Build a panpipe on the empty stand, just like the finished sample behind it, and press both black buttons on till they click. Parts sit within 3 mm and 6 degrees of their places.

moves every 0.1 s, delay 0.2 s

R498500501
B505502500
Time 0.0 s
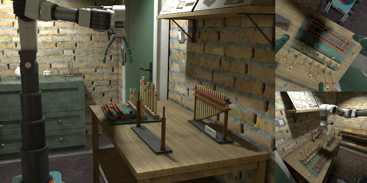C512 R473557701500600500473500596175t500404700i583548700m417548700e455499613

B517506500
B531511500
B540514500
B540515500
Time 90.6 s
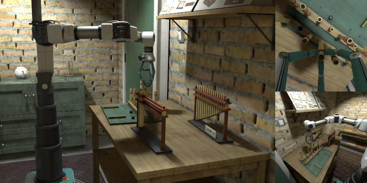C512 R517594724500600500468500595019t500484700i513508700m486508699e477513642

Rt500503499i495497498m504498499
Rt500507497i489494495m510494496
Rt500512495i484490492m516491493
Ri484491493m516491493
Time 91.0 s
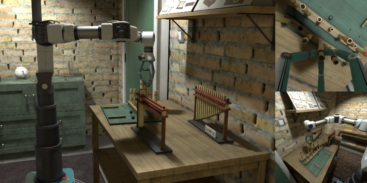C512 R517594724500600500468500595016t500486700i511507700m487507700e477513642

hold
hold
R499491501i485490493
R499481500e500486500
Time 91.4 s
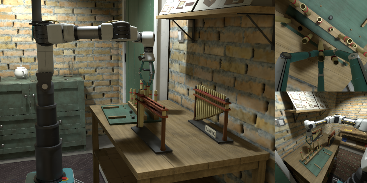C512 R517594724500600500468500595014t500487699i510507700m487507699e477513642

R497466500500500498500e498478496
R492456499500500496500e497473491
R483448496502500491500e495469478
R476442495503500488500e492466469
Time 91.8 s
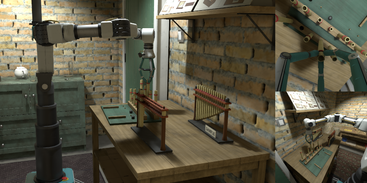C512 R517589724500600501468500595014t500487699i510506699m487507699e477509641

R477439494503500489500e491465473
R484438494
R493444488
R498453478499500501500
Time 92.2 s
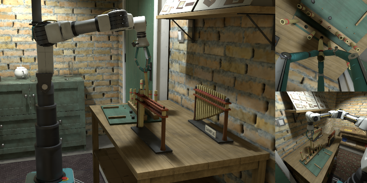C512 R512568723513599504468501595014t500487699i510506699m488507699e475499634

R501464463499500503500
R501473449499500504500e489490462
R502479439498500505500e486493454
R502482433498500506500e485497453
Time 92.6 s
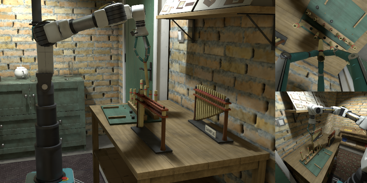C512 R511553715512599503468501595014t500487699i510506699m488507699e472492628

R503483432498500506500e483497454
R503484431498500506500
R503484431498500506500
R502484431498500505500
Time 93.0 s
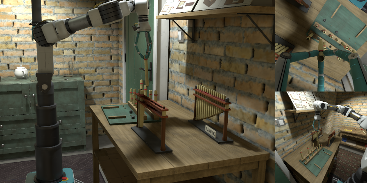C512 R512547693506600502468500595014t500487699i510506699m488507699e467491612

R500484430498500504500
R498484430e475502458
R495484430e472501458
R494484430
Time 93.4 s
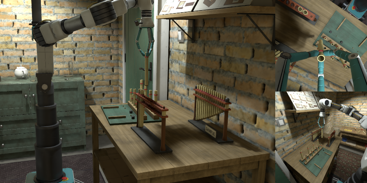C512 R512542670501600501468499595014t500487699i510506699m488507699e461492598

R493485430
R493486431
R493492436
R493499442i485491494m517492493
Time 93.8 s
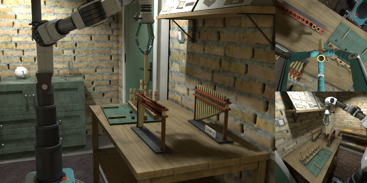C512 R511537647500600501468499595014t500487699i510506699m488507699e451493585

R494512452
R496523463
R497527476
R498525488
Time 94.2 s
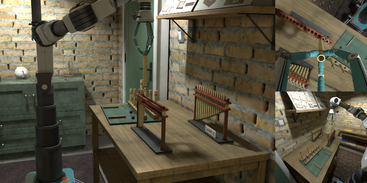C512 R509537628500600501468500595014t500487699i511506700m488507699e443498575

R498517495
hold
R498503501
Re498497499
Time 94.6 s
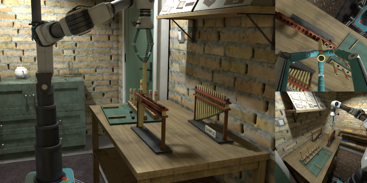C512 R509545623500600500468500595014t500487699i511506700m488507699e439502571

hold
hold
hold
hold
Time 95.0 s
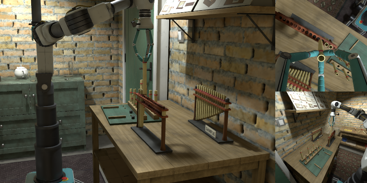C512 R509545623500600500468500595014t500487699i511506700m488507699e439502570

R498501501
R497502502501500501500
R497504503502500501500
R497505503
R497506503m516491493
R497507502501500500500
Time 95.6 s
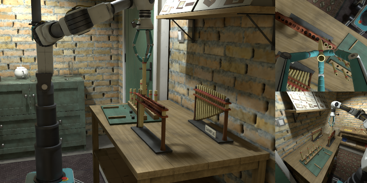C512 R508546624499600501468499595014t500487699i511506700m488507699e439502570

R497507502
R498507501
R498506501
hold
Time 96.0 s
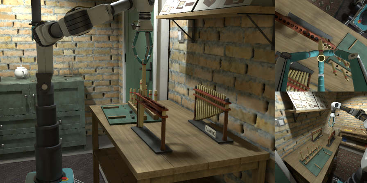C512 R508547624499600502468498595014t500487699i511506700m488507699e438503570

hold
hold
hold
R499509501
R499517501
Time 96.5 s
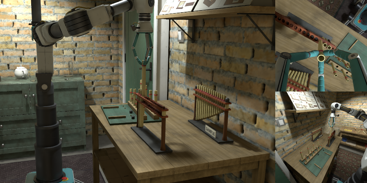C512 R508549624499600502468497595014t500487699i511506700m488507699e438503569

R498526501
R498532501
R498536501
R498541501
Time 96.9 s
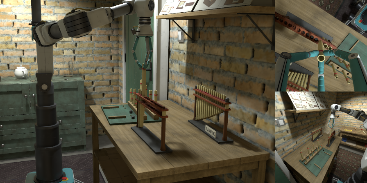C512 R508553624499600502468497595014t500487699i511506700m488507699e438504569

R499549500
R498556501e496512496
R498557501e496512496
R498553500e497511497
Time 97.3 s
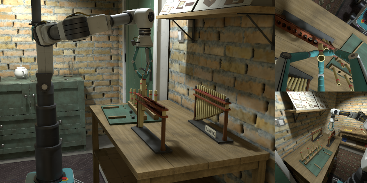C512 R508568624499600502468497595014t500487699i511506700m488507699e436509567

R498542500e498509498
R498531501t500508497i488493495m512493495e498507498
R499517501t500503499i496498498m504498498e499504499
R498509501t500499500i501500500m500501500e498501499
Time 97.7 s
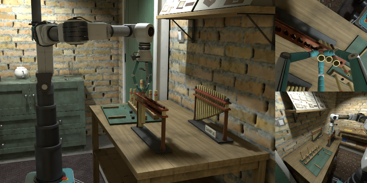C512 R508585624499600502468497595014t500487699i511506700m488507699e436512567

Rt500499500i501501500m499501500
Rt500498500i501501500m499501500
Rt500498500i502501500m498501500
Rt500495500i505503500m496502500
